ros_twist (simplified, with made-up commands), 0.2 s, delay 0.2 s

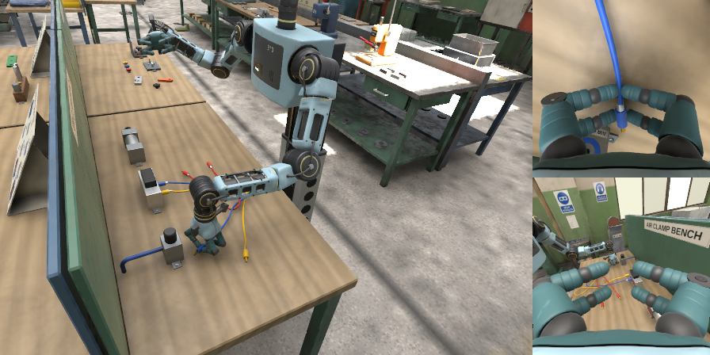R 421 -319 400, 27 96 -7, 95 -28 -14, 25, tips 19 -21 109, 19 21 109, -19 21 109, -19 -21 109. L 478 347 4, 1 0 -100, -42 91 -1, 1, tips 19 7 108, 19 -10 109, -19 -12 108, -19 13 108. Base. Camera 673 956 757, -43 -68 -60, -87 48 8

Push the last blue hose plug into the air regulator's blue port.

right_twist: {linear: {x: 0.002, y: 0.000, z: -0.001}, angular: {x: 0.00, y: 0.00, z: 0.00}}
right_gripper: {position: 0.025}
right_thumb: {thumb_x: 0.000, thumb_y: 0.000, thumb_z: 0.000}
right_index: {index_x: 0.000, index_y: 0.000, index_z: 0.000}
right_middle: {middle_x: 0.000, middle_y: 0.000, middle_z: 0.000}
right_ring: {ring_x: 0.000, ring_y: 0.000, ring_z: 0.000}
left_twist: {linear: {x: -0.012, y: -0.017, z: 0.027}, angular: {x: 0.01, y: 0.00, z: -0.58}}
left_gripper: {position: 0.000}
left_thumb: {thumb_x: 0.000, thumb_y: 0.000, thumb_z: 0.000}
left_index: {index_x: 0.000, index_y: 0.000, index_z: 0.000}
left_middle: {middle_x: 0.000, middle_y: 0.000, middle_z: 0.000}
left_ring: {ring_x: 0.000, ring_y: 0.000, ring_z: 0.000}
cmd_vel: {linear: {x: 0.000, y: 0.000}, angular: {z: 0.00}}
